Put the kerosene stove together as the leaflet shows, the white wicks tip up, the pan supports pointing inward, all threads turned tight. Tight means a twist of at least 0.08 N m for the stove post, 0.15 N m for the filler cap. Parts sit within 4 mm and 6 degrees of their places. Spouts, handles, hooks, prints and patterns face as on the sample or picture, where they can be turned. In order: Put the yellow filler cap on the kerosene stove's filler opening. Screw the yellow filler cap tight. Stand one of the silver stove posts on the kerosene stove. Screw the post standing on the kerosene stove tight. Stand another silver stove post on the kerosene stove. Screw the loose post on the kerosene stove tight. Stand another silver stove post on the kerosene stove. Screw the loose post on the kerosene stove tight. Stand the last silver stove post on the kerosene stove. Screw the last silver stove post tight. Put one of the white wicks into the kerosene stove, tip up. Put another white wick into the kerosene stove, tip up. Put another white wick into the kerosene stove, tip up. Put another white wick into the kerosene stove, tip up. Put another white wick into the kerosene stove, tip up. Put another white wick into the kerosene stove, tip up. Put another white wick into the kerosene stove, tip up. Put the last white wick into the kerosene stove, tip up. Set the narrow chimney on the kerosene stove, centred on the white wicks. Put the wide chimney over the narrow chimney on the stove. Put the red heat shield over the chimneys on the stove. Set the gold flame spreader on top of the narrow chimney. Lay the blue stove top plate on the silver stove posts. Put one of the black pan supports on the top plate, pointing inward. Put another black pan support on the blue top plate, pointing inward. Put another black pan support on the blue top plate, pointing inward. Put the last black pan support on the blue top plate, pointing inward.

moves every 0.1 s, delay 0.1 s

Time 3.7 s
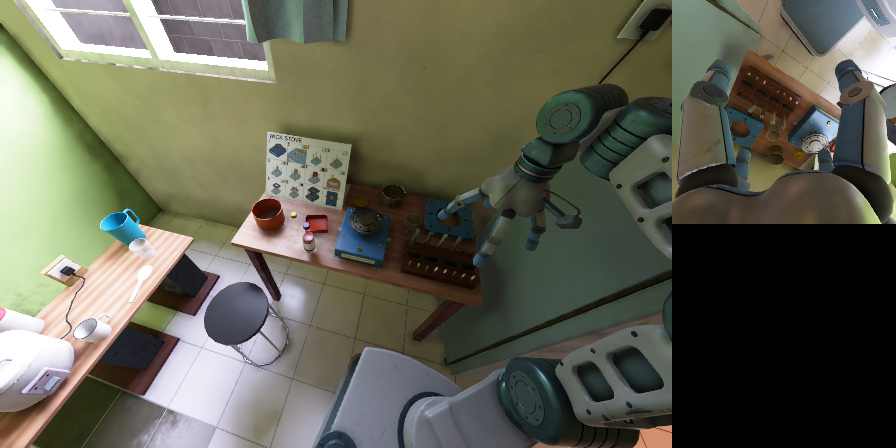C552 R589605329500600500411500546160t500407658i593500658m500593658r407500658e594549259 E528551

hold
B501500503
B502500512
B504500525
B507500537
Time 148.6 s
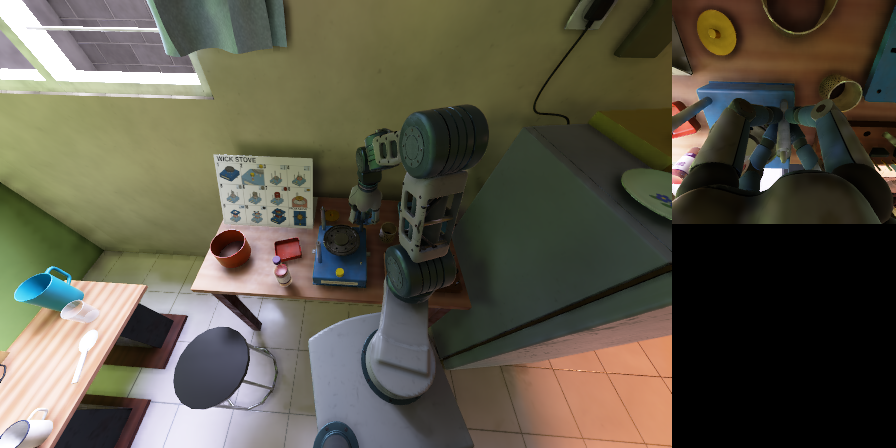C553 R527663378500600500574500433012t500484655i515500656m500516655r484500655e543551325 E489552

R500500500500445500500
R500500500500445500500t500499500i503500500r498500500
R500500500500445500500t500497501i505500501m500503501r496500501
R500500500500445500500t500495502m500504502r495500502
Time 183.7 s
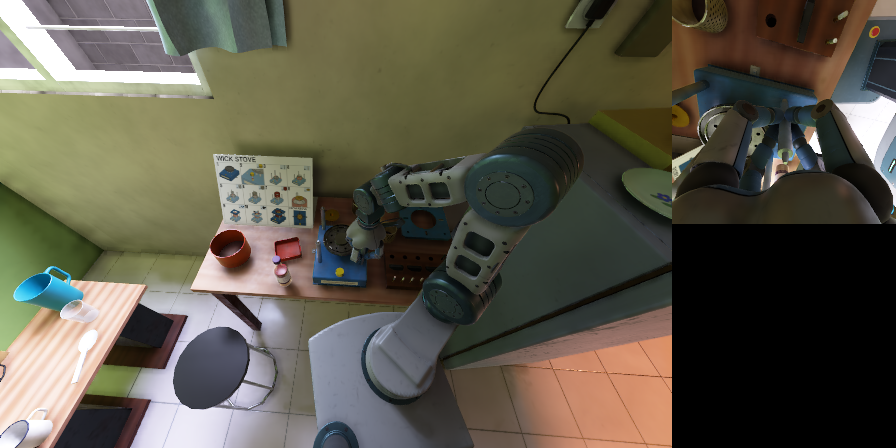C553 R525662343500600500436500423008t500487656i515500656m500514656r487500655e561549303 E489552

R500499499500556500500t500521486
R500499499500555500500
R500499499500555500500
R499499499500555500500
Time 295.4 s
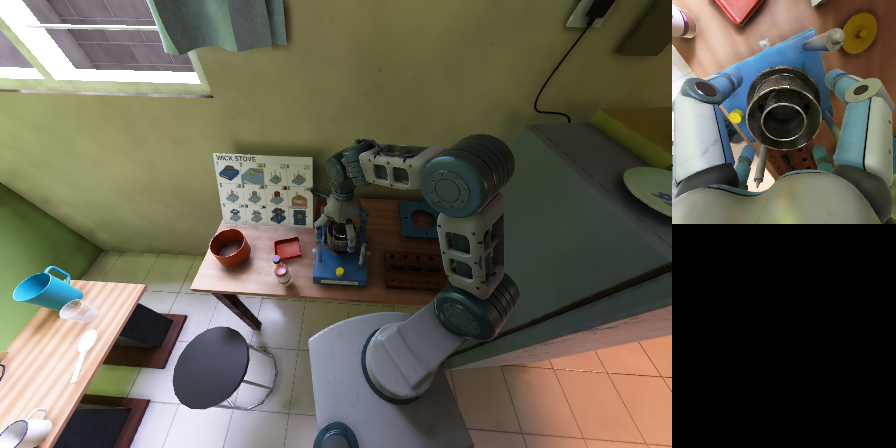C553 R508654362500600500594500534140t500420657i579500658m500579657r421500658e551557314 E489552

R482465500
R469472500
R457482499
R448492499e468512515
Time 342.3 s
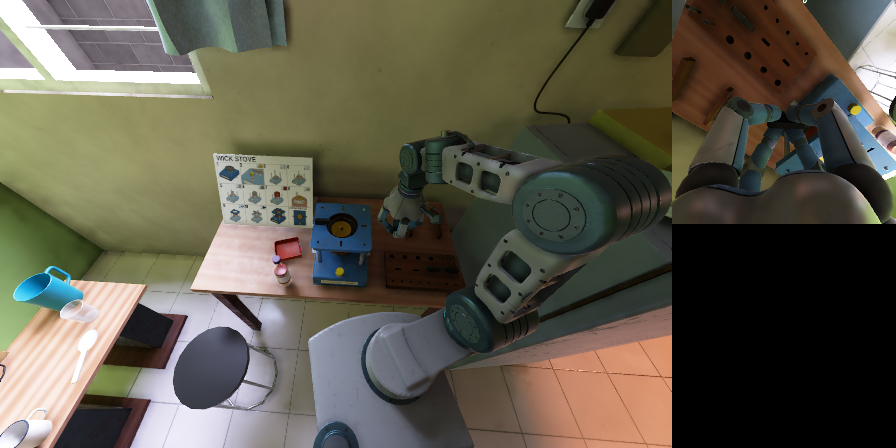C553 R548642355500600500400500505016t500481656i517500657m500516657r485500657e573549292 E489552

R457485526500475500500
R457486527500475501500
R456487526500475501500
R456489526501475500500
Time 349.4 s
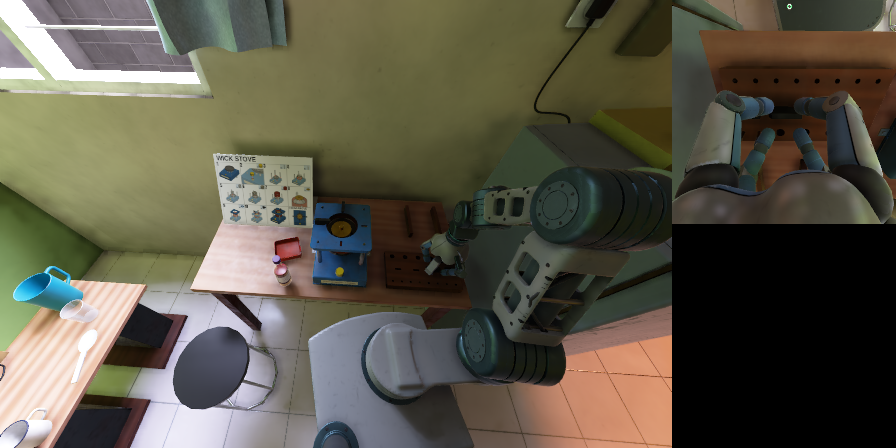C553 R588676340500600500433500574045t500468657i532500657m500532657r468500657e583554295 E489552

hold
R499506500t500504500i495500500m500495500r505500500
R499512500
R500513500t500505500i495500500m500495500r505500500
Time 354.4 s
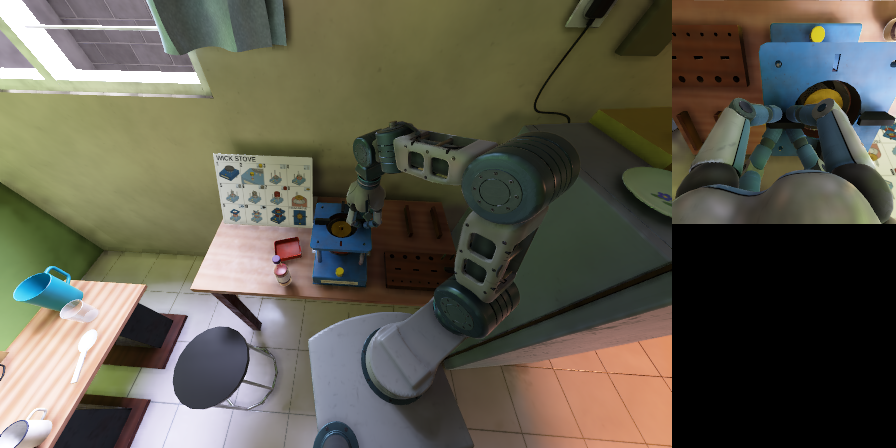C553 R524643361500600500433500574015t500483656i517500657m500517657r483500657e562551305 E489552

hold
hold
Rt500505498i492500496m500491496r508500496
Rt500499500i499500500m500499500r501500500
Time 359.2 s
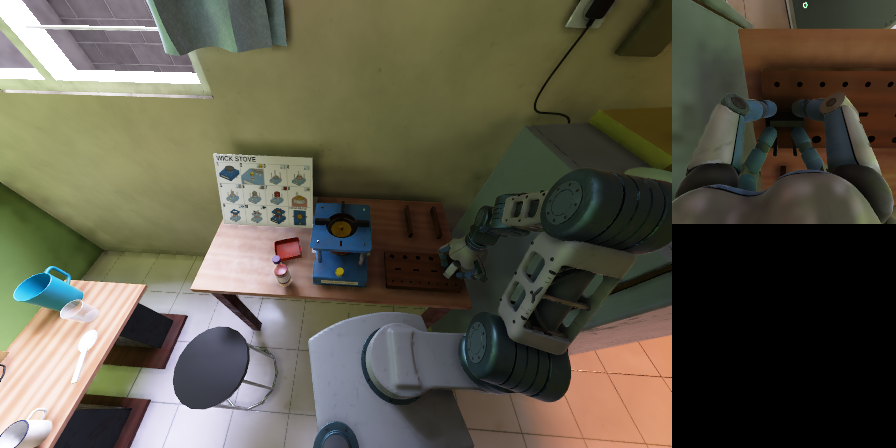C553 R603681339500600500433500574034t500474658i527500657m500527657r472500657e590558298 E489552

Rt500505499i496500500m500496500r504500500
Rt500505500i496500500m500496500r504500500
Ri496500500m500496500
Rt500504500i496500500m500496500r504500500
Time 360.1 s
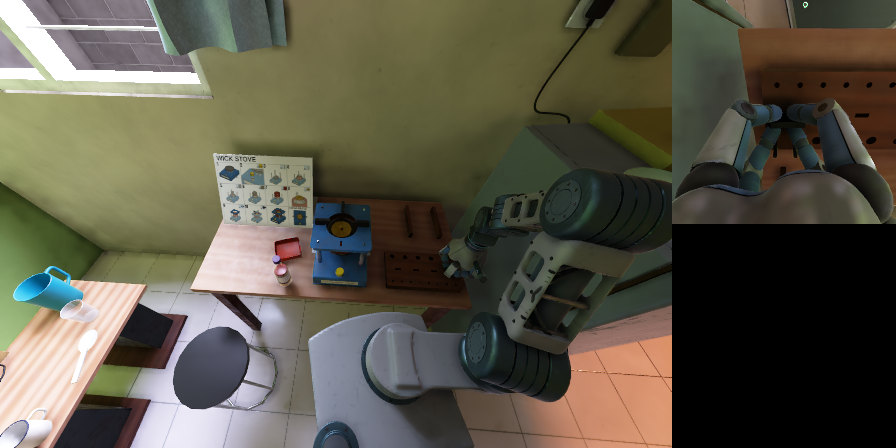C553 R603681339500600500433500574018t500482658i519500658m500519658r480500658e590558298 E489552

R499483500500501500500t500512495i487500493m500485493r516500493
R493473501500507500500t500513493i483500491m500481490r519500490
R486466502500513500500r518500491
R474463502500518500500m500483491
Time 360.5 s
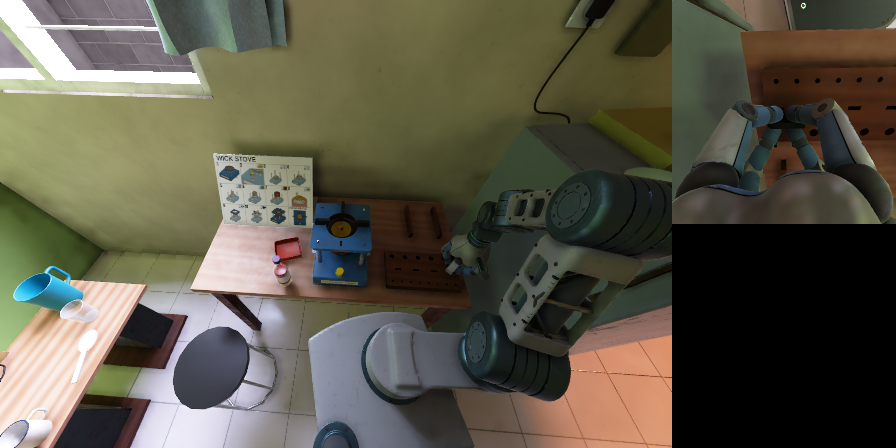C553 R602674339500600500436500577014t500485657i517500656m500518657r481500657e588555293 E489552

R464465502499521500500t500511494
R457468504499522500500
R454472504499523500500
R451475504500523501500
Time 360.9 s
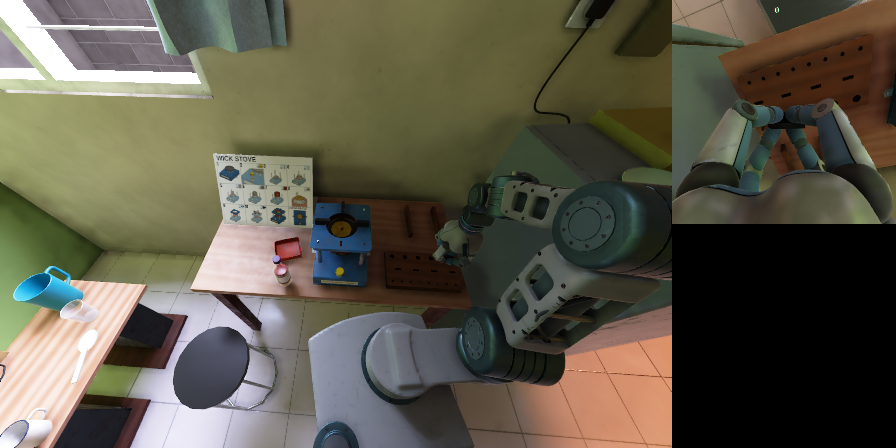C553 R589659340501600500461500592013t500485657i516500656m500517657r481500657e582550283 E489552

R449478504500522501500
R449479504500522501500
R449480505499523501500
R448481505499523501500
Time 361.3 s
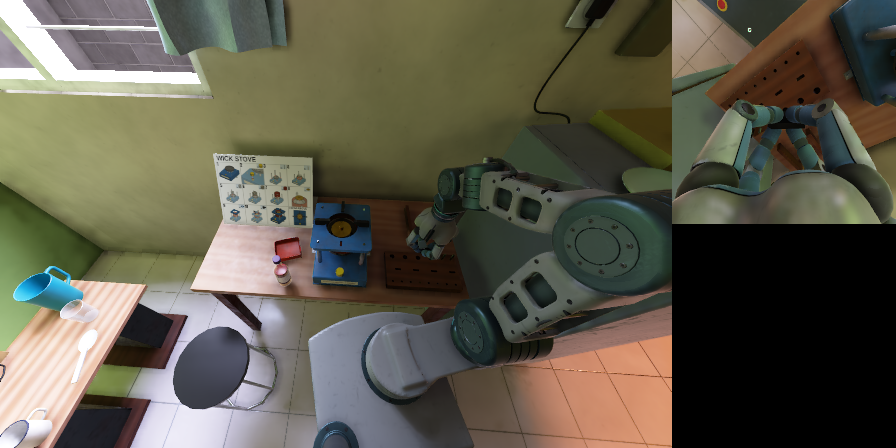C553 R568649341501600500493500600013t500485657i516500656m500517657r481500657e578548279 E489552

R448483505500522500500
R448483505500522500500
R448484504500523501500
R447484504500523501500
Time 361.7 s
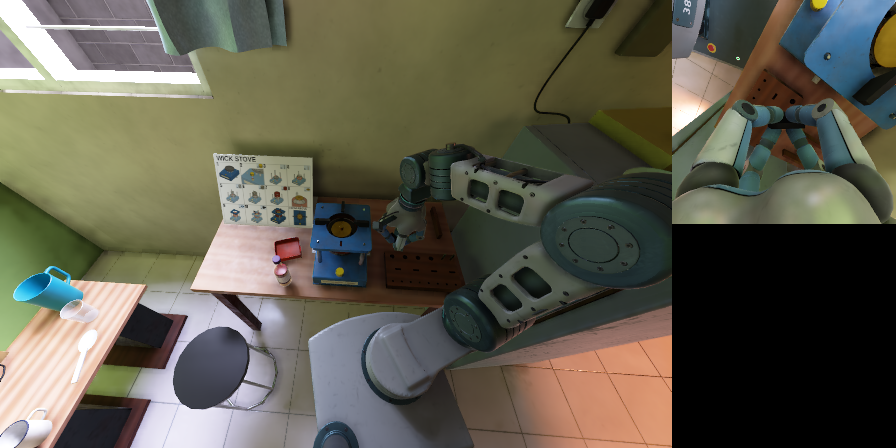C553 R546642343501600500526500597013t500485657i516500656m500517657r481500657e576548284 E489552

R447485504500523501500
R448487505500522501500
R449489505500522501500e476503522
R455493504500519500500
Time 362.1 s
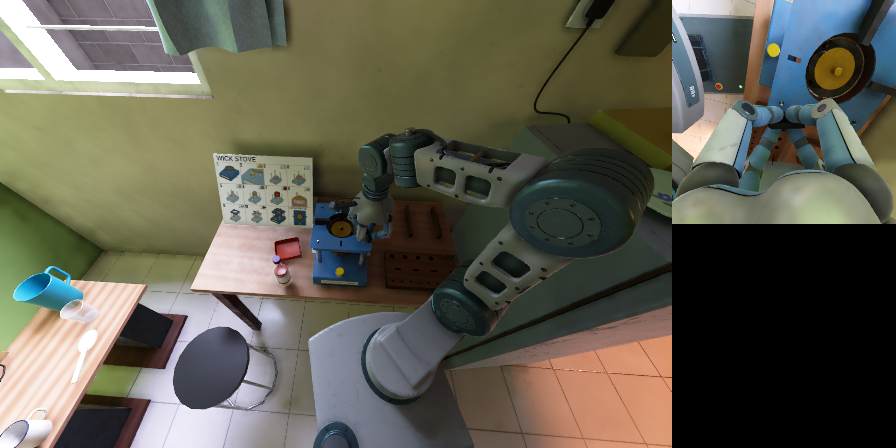C553 R524635345500600500556500583013t500485657i516500656m500517657r481500657e570548293 E489552

R465499502500515500500
R478505503500510501500
R490508501500506501500t500511495m499483491
R497506500m499483491
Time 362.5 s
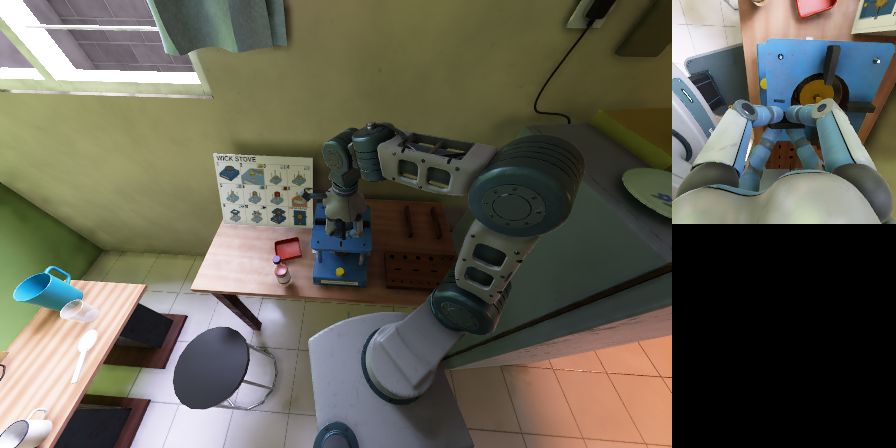C553 R508635346501600500573500568013t500485657i516500656m500517657r481500657e561550300 E489552

R499504500m499483490
R500503500m499483491
Rm499483491
Rm499483491
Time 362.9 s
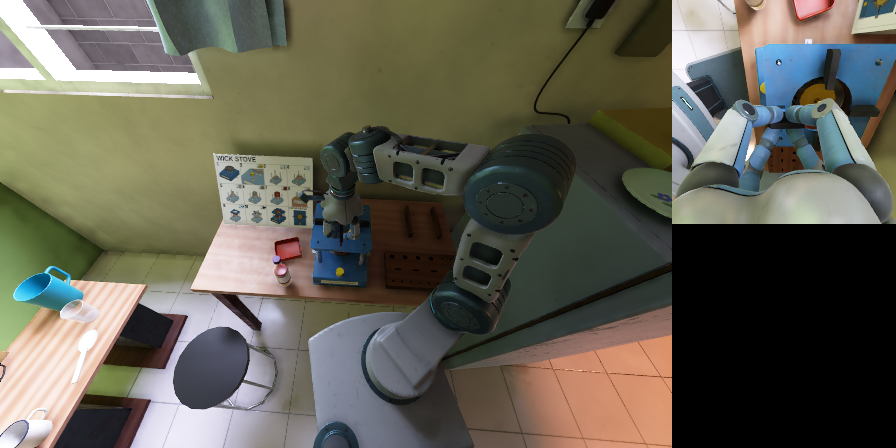C553 R507637346500600500574500567013t500485657i516500656m500517657r481500657e560550301 E489552

Rm498483491
Rm498483491
Rm498483491r517499491
Rm498483491r517499491
R500502500500501500500m498483491r517499491
R500506499500503500500i486499492m498483491r517499491
R500509499i486499492m498483491r517499491
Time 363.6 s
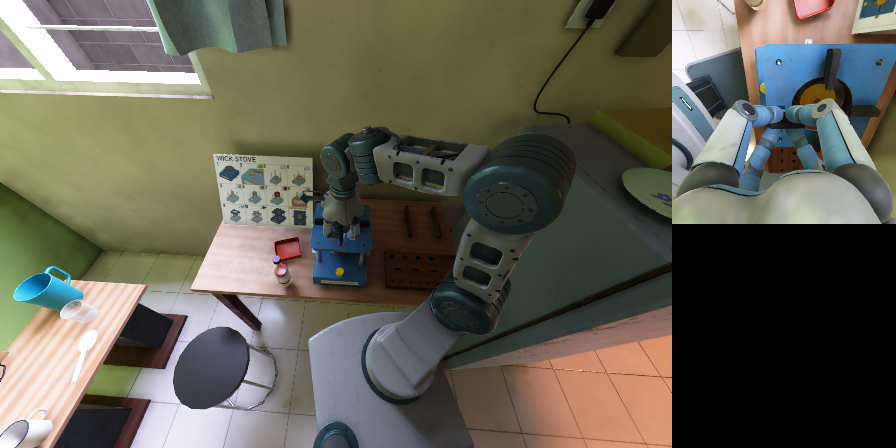C553 R507637346500600500575500567013t500485657i516500656m500517657r481500657e560550301 E489552

R500509499i486499492m498483491r517499491
R500508500i486499493m498483491r517499491
R500508500i486499493m498483491r517499491
R500508500i486499493m498483491r517499491
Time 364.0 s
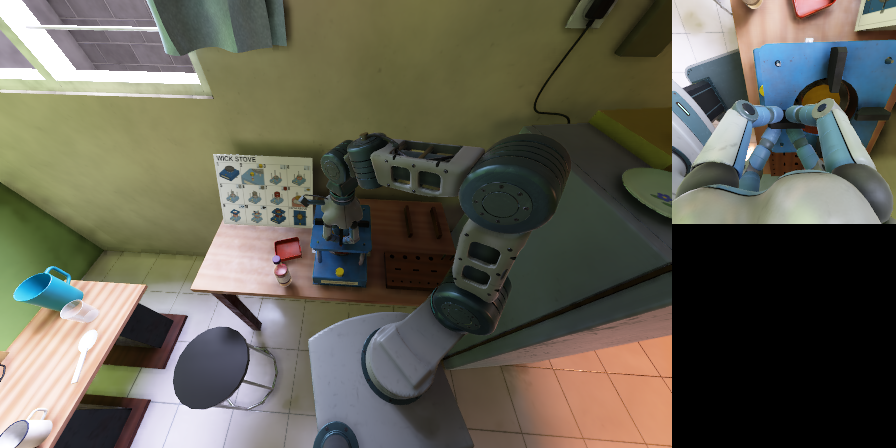C553 R507641345500600500576500565013t500485657i516500656m500517657r481500657e559550302 E489552

R500508500i486499493m498483491r517499491
R500506499i486499492m498483491r517499491
Ri486499492m498483491r517499491
Ri486499492m498483491r517499491
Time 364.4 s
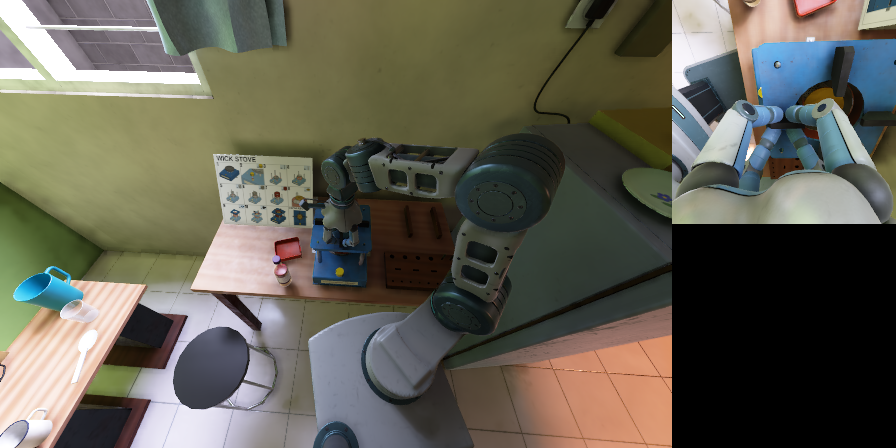C553 R507644345500600500576500565013t500485657i516500656m500517657r481500657e558551303 E489552

Ri486499493m498483491r517499491
Ri486499493m498483491r517499491
Rt500509496i489499495m498487494r513499494
Rt500503499i496500498m499496498r505500498
Rt500499500i501500500m500501500r499500500
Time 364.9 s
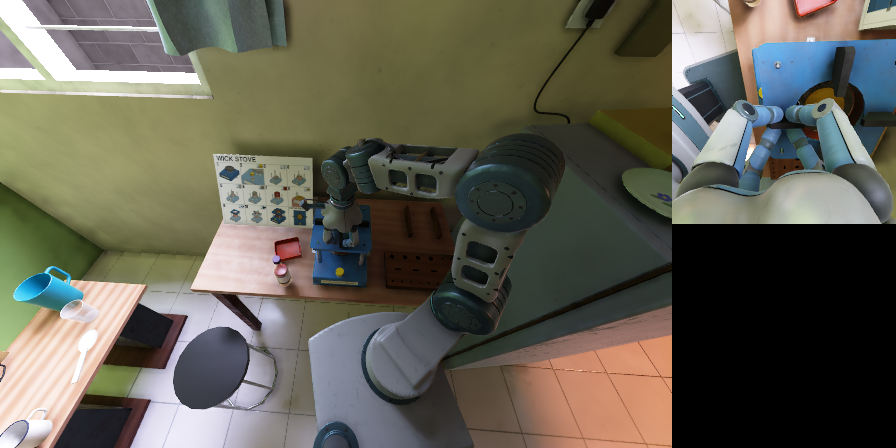C553 R507644345500600500576500565013t500485657i516500656m500517657r481500657e558551303 E489552

Rt500497500i503500500m500503500r497500500
Rt500495500i505500500m500505500r495500500
Rt500480500i518500500m500518500r482500500
Rt500475499i524500500m500523500r477500500
Rt500484499i515500500m500514500r486500500
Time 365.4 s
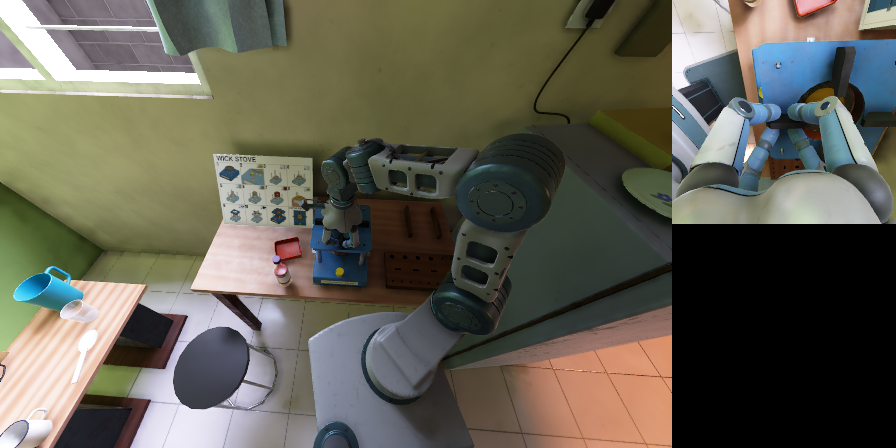C553 R507645345500600500576500565027t500478658i523500657m500524657r475500657e558551303 E489552

Rt500496500i505500500m500505500r496500500
Rm500498500r503500500
Rm500498500
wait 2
R500499500
R500496500
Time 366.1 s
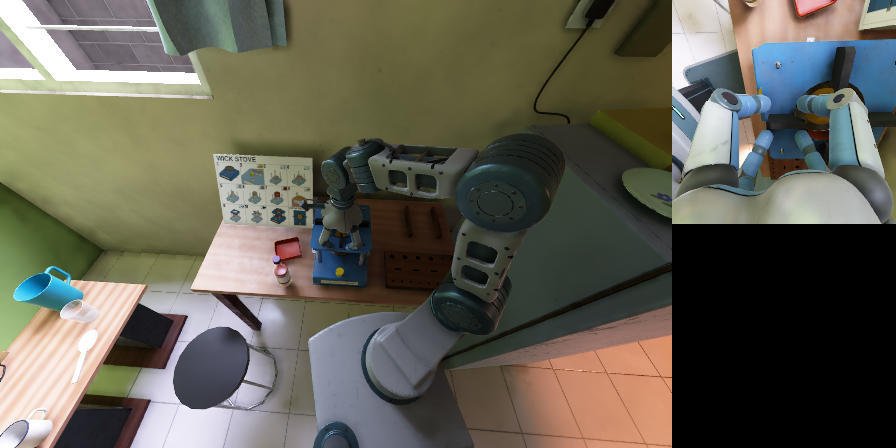C553 R507645345500600500576500565054t500463657i536500657m500537657r464500657e558551303 E489552

R500489500
R500481500
R503476500
R507475500
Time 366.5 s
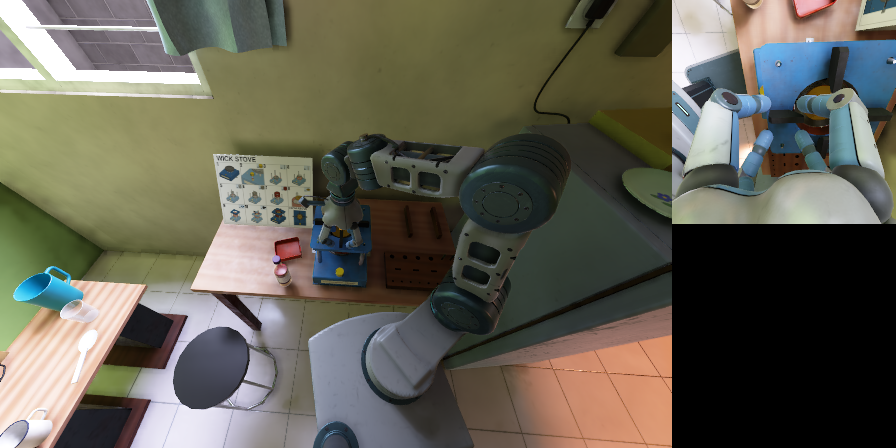C553 R507640345500600500576500565054t500463658i536500657m500537657r464500657e559550302 E489552

R519480499
R531485499
R543489499
R550492498
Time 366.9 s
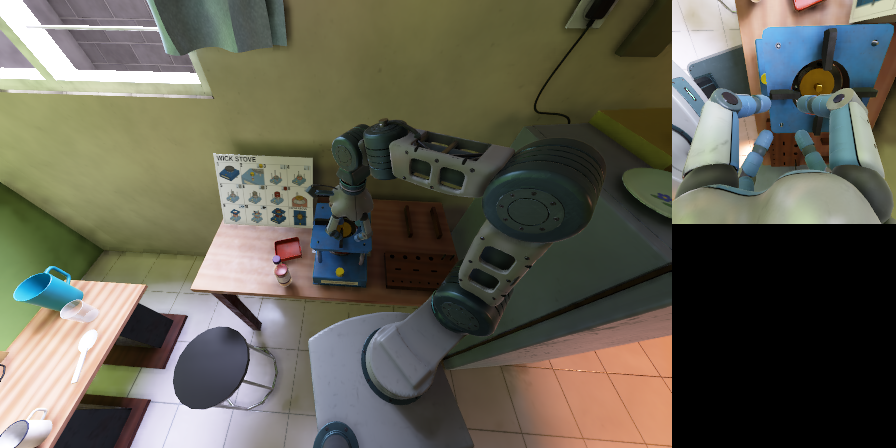C553 R515631345500600500576500565054t500463658i536500657m500537657r464500657e566549297 E489552

R552494498
R553495498
R553496498
R552497497
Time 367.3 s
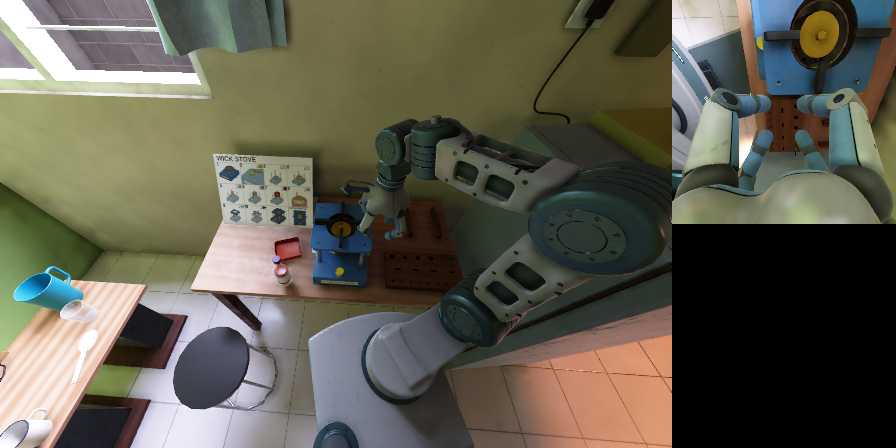C553 R536628345499600500576500565054t500463658i536500657m500537657r464500657e575548285 E489552

R549498498
R544499499
R534499499
R524499499
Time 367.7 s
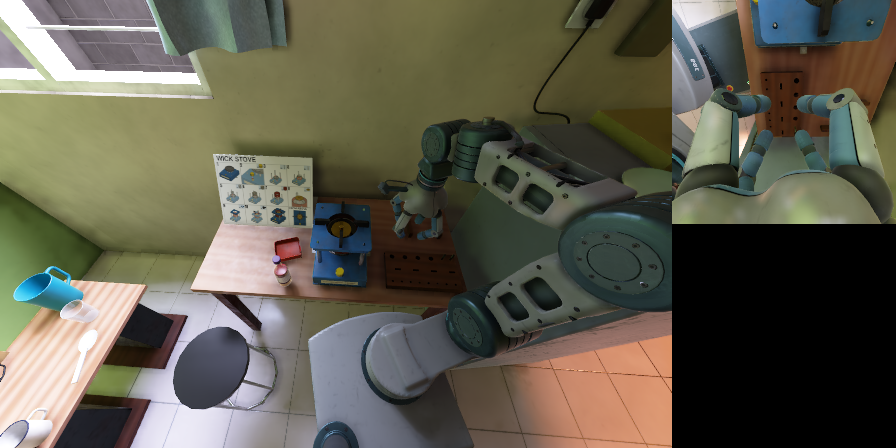C553 R557628344499600500576501565054t500463658i536500657m500537657r464500657e579548277 E489552

R512499499
R504500500
hold
hold
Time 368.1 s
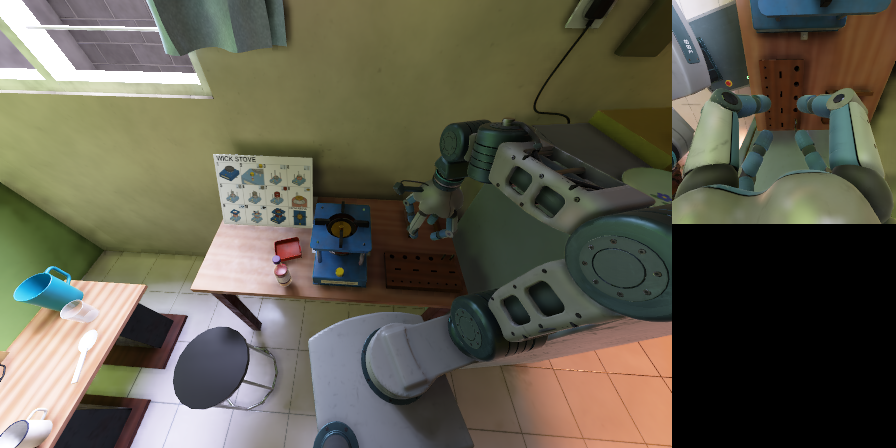C553 R564627344500600500576500565054t500463657i536500657m500537657r464500657e579548275 E489552

hold
hold
hold
hold
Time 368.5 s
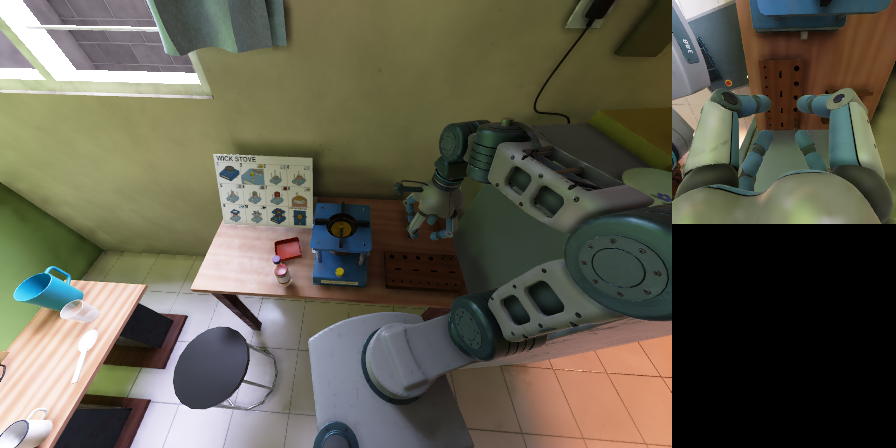C553 R564627344500600500576500565054t500463658i536500657m500537657r464500657e579548275 E489552

hold
hold
hold
hold
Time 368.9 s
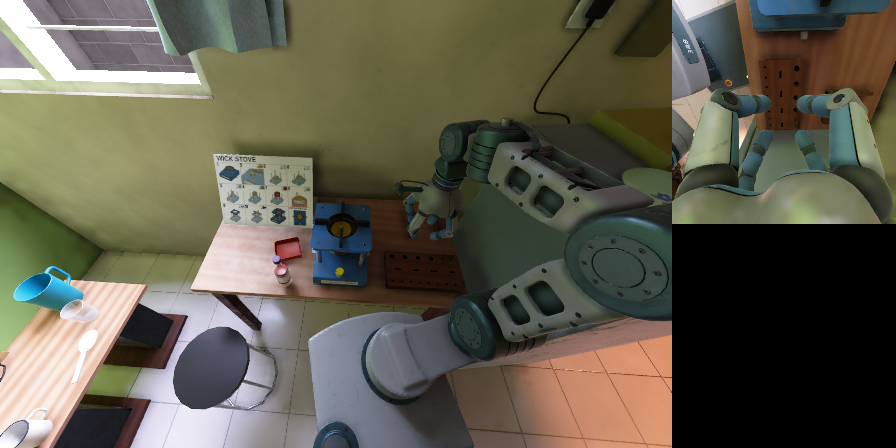C553 R564627344500600500576500565054t500463658i536500657m500537657r464500657e579548275 E489552

done
